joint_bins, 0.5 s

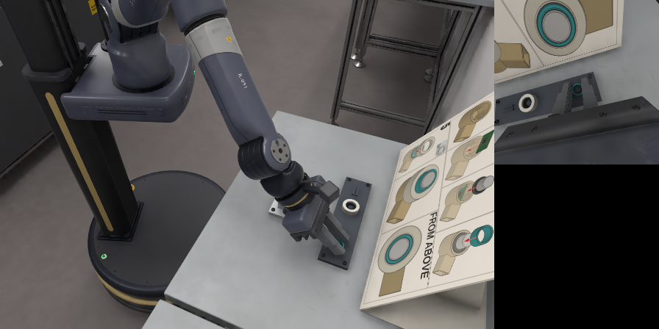R joints 51 61 73 -108 -22 -94, 533 -460 27, 64 -24 -73, -35 -94 0, 20. Torso joints 546. Camera 392 -854 633, -5 69 -72, 100 6 -1

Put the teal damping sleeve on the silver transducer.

128 109 135 104 124 154 31 128
